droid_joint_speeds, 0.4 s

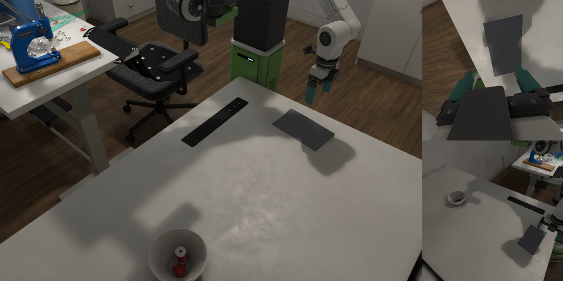R joints -163 110 125 100 -107 -54 -9, 98 388 941, -1 0 -100, 99 -12 -1, 93. Torso joints 444. Camera 1110 760 1690, -55 -47 -70, -65 76 0

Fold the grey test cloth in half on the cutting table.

done
